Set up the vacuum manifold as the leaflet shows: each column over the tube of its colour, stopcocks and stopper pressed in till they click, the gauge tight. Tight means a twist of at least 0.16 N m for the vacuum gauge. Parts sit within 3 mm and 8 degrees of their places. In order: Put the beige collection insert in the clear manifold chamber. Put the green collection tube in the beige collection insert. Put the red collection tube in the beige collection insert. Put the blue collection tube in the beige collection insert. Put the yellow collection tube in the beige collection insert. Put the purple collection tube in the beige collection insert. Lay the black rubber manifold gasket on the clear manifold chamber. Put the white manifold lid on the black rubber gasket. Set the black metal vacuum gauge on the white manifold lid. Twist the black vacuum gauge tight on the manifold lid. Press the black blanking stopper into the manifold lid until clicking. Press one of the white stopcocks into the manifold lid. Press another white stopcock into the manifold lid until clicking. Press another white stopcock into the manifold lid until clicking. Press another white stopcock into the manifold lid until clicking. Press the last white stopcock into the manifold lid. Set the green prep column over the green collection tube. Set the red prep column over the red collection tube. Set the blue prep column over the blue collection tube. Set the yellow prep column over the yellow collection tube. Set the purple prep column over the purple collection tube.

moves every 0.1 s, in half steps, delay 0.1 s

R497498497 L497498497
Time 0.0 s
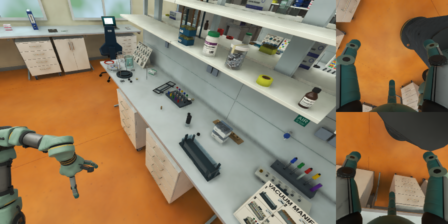C540 R433702252500600500471500596142t500418647i571541647m429541647e464663193 L410681332500600500529500404142t500582647i571459647m429459647e341631342

E492502
E473508
E444517
R500498497 L500496497 E411527
E381536
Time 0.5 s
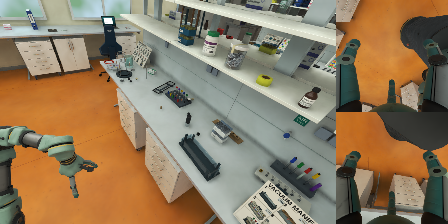C540 R432703252500600500471500596142t500418647i571541647m429541647e464663193 L410681332500600500529500404142t500582647i571459647m429459647e341632342

E358542
E343547
E338549
E341548
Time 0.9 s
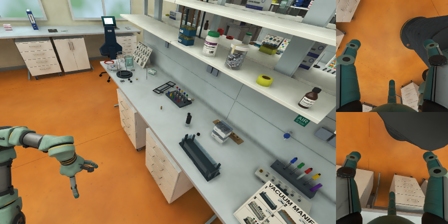C540 R433703252500600500471500596142t500418647i571541647m429541647e464663193 L411681332500600500529500404142t500582647i571459647m429459647e341631342

E354544
E376537
E405528
E439518
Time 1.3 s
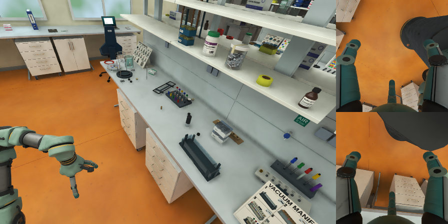C540 R433703252500600500471500596142t500418647i571541647m429541647e464663193 L411681332500600500529500404142t500582647i571459647m429459647e341631342

hold
hold
hold
hold
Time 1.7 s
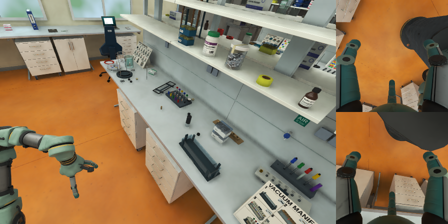C540 R433703252500600500471500596142t500418647i571541647m429541647e464663193 L411681332500600500529500404142t500582647i571459647m429459647e341631342

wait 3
R497494497 L497494497
R497486497e501490499 L497486497e506488500
R497472497e501476499 L497472497e506474500
R497460497e501462499 L499458496e504460502
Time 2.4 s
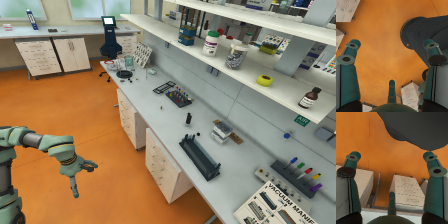C540 R433701252500600500471500596142t500418647i571541647m429541647e464662193 L410680332500600500529500404142t500582647i571459647m429459647e341630342

R497448497e500452500 L499448496e504452499
R499440496e497444497 L499438496e506446495
R500438497e497444497 L497438497e506446495
R500442497e499448499 L497442497e506448497
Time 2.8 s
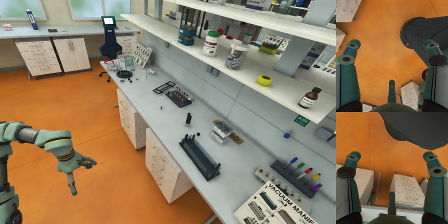C540 R432692252500600500471500596142t500418647i571541647m429541647e463652193 L411671331500600500529500404142t500582647i571459647m429459647e341621341

R499448499e500452500 L497448497e506450500
R499452499e503454500 L499450499e506452503
R497450497e503452500 L499450499e506450500
R497448497e501452499 L497448497e506450500
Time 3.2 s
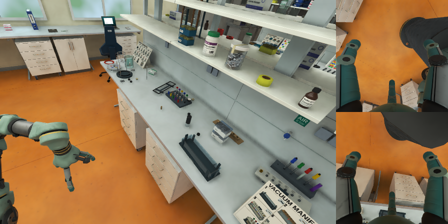C540 R433683252500600500471500596142t500418647i571541647m429541647e463643193 L410662332500600500529500404142t500582647i571459647m429459647e341612342

R497448497e501452499 L499448496e506450500
R497448497e501452499 L499446496e506450500
R497450497e503454500 L499450496e506450503
R499448496e501450499 L497446497e506448500
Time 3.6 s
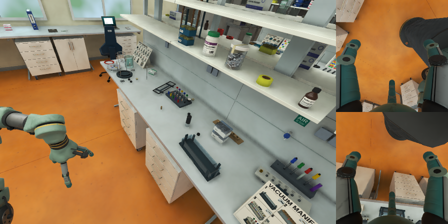C540 R433674252500600500471500596142t500418647i571541647m429541647e463634193 L411653331500600500529500404142t500582647i571459647m429459647e341603341

R499448496e501450499 L497446497e504448502
R499448496e501450499 L497446497e504448502
R497446497e500448500 L497446497e506446500
R499444499e500448500 L497446497e506446500
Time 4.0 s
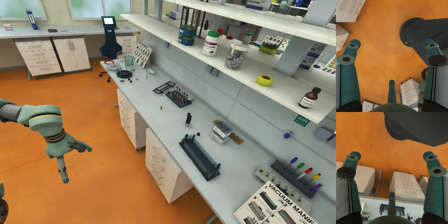C540 R433665252500600500471500596142t500418647i571541647m429541647e463625193 L410644332500600500529500404142t500582647i571459647m429459647e341594342

R499444499e500448500 L497444497e506446500
R497448497e503452500 L499448496e507448502
R497458497e506458500 L499456496e505452506
R497468497e506468500 L499468496e507462507
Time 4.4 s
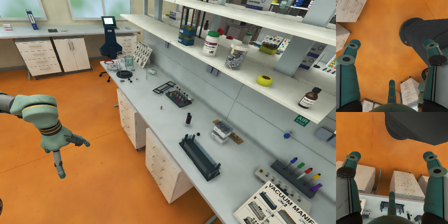C540 R433656252500600500471500596142t500418647i571541647m429541647e464616193 L410635332500600500529500404142t500582647i571459647m429459647e341585342

Le505476506
L499492499
hold
R499496496
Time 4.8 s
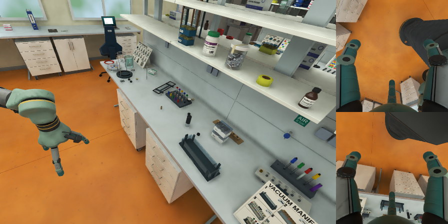C540 R433653253500600500471500596142t500418647i571541647m429541647e464614193 L411632332500600500529500404142t500582647i571459647m429459647e341582343

hold
hold
R501500483
R507506466
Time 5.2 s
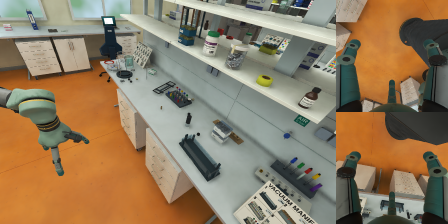C540 R433653252500600500471500596142t500418647i571541647m429541647e464614193 L410632332500600500529500404142t500582647i571459647m429459647e341582342

R516516434499498499500
R525526405t500501500i499499500m501499500
R530534378496498498500i499500500m501500500
R534538364496496498500t500501500
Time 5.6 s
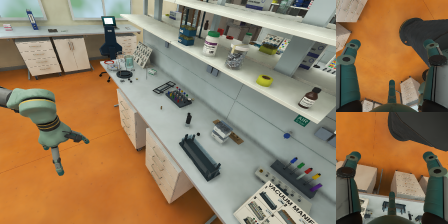C540 R437658238501600499470501595142t500419647i570540647m430540647e467618178 L411632332500600500529500404142t500582647i571459647m429459647e341582342

R533538357496496498500t500506502i493496503m507496503
R530540357496496498500t500503500i498498500m502498500 L497496497
R527540357494498497500t500507502i491494503m509494503
R526540358494498497500t500517503i477487504m523487504
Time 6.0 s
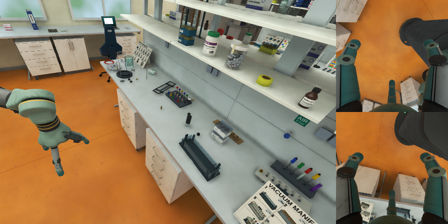C540 R443665213502600497468503595134t500424648i565537648m435537648e463625151 L411632331500600500529500404142t500582647i571459647m429459647e341582342

R524540357494496497500t500502499i500500499m500500499
R521540357493496498500t500506501i492496501m508496501
R520540355t500493497i510506496m490506496
R517540355494498497500t500499498i505503497m495503497
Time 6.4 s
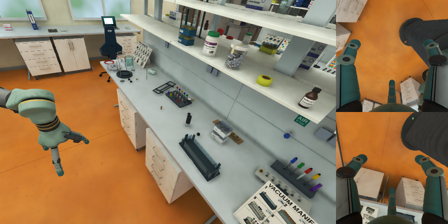C540 R448673188503600494466507594116t500432649i556532650m444532650e449632124 L411632331500600500529500404142t500582647i571459647m429459647e341582342

R516540356494496497500t500502498i505503497m495503497
R513540356t500507499i497498498m503498498
R512540358493496498500t500507500i493496499m507496499
R509540357t500509499i491495499m509495499
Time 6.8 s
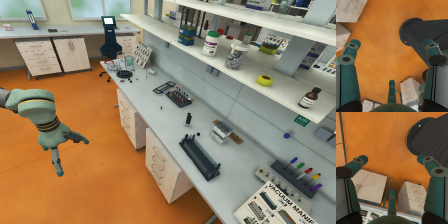C540 R451681162504600492464509593114t500436647i557533647m443533647e427643103 L411632331500600500529500404142t500582647i571459647m429459647e341582342

R507540356494496497500t500506501i496498501m504498501
R506540357494498497500t500510501i485491501m515491501
R505540356494498497500t500496500i497498500m503498500e383550463
R502540356492498497500t500502499i492495499m508496499e384524473 Le503500500
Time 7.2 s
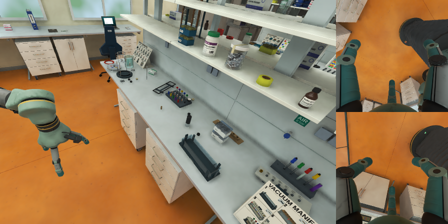C540 R452688137505599491463511592091t500444648i545526648m455526648e405655094 L411632331500600500529500404142t500582647i571459647m429459647e342582342

R500538354492496497500t500506499i491495499m509495499e386504479
R497538357492496497500t500511500e399494486
R497534365t500510500i490494500m510494500e415500493
R496530379494498497500t500511500i490495500m510494500e435504497
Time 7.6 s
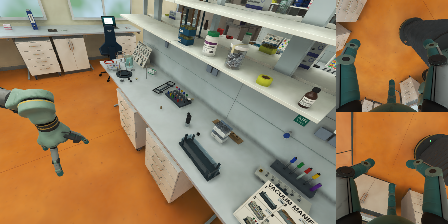C540 R452696111506599488461514591073t500452647i537521647m463521647e386656091 L411632331500600500529500404142t500582647i571459647m429459647e342582342

R496522409494498497500t500512500i496497500m504497500e459504499
R499514439t500511500i496498500m504497500e479502500
R500506470t500509498i487492496m513492496e489502499
Rt500503500i498499500m502499500
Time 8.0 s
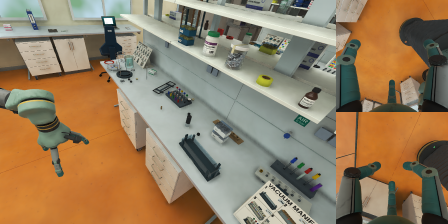C540 R452700098507599486460516590050t500466646i528516646m472516646e380657091 L411632331500600500529500404142t500582647i571459647m429459647e342582342

R497496500
hold
hold
hold
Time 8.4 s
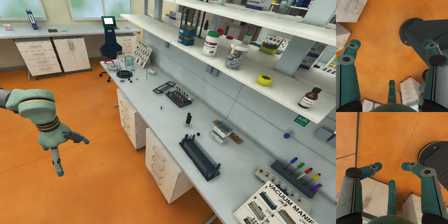C540 R452700098508599485460517590052t500466647i529517647m471517647e380657091 L411632331500600500529500404142t500582647i571459647m429459647e342582342

hold
hold
R497494503
hold
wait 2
